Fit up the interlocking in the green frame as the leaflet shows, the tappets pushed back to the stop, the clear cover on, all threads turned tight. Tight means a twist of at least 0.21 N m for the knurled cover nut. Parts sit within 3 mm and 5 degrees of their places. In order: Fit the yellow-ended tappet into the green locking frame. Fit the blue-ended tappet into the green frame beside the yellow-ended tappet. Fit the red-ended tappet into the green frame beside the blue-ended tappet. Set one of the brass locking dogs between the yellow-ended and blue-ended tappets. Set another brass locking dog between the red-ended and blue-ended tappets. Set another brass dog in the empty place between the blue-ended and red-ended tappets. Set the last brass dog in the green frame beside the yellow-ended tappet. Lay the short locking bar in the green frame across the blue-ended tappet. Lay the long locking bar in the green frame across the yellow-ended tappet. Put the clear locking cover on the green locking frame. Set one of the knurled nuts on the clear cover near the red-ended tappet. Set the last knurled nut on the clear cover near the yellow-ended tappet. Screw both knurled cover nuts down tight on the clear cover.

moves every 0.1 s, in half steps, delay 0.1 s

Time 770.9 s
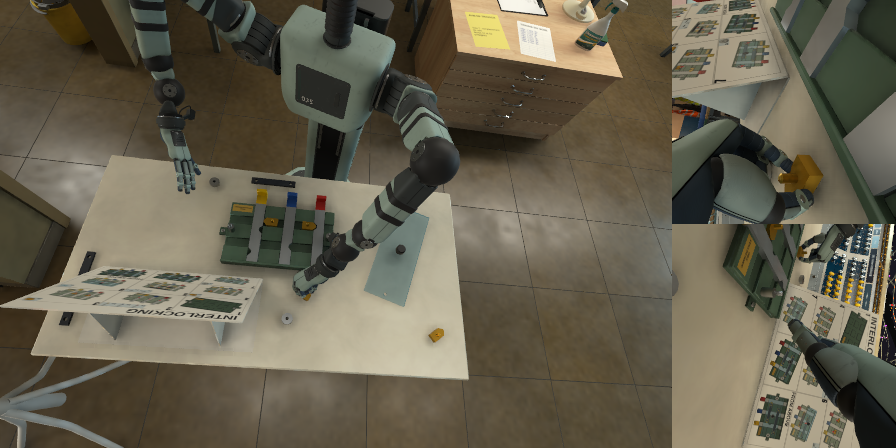C565 R414699369452577457567500426024t551585563i521619584m504624590r486616587e417598433 L508727299506594466596504528011t513477604i514445605m505462553r491464547e564624341

Rt490477511i493441524m500425503r503441508
Rt480466507i496432513m502420472r505421479
Rt473463497i499453503m502448461r505439459
Rt480475495r503474460
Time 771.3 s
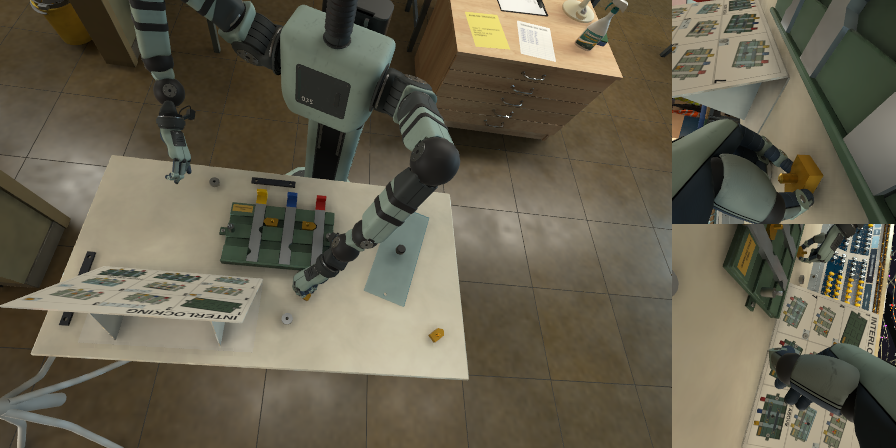C565 R414699369452577457567500426000t535560574i514557608m504543584r490545586e417598433 L508727299506594466596504528011t513477604i514445605m505462553r491464547e563624341

Rt487485495i499494499
Rt495495498m500499495r500500494
R506498501i500497499m501500496r500500498
R526498497502492496500t499499499i501497499
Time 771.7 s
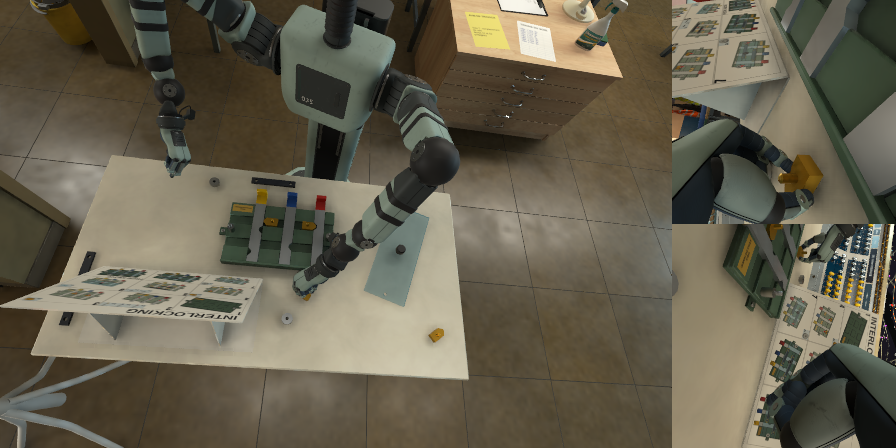C565 R414699369452577457567500426000t519539569i514544606m505536564r491534556e417598432 L508727299506594466596504528011t513477604i514445605m505462553r491464547e563624341

R555498489505484490500t499499499i501497499m500500498
R588498480508474485500t499499499i500499500
R613498475510464481500
R625496472510458477500t499499500i500501500
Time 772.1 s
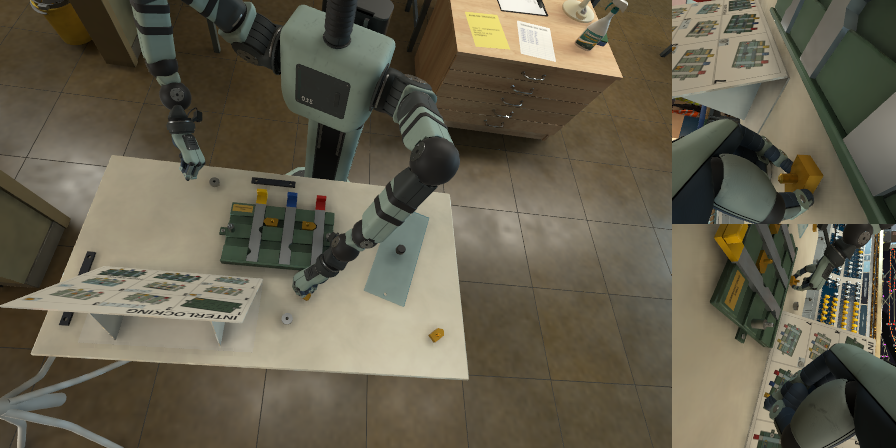C565 R431699365468583454579496439000t518538568i514540605m505536562r492534556e421596426 L508727299506594466596504528011t513477604i514445605m505462553r491464547e563624341

R627496472510454475500
R625498472510450475500
R623500472510450477500
R621510471508452479500i499501500
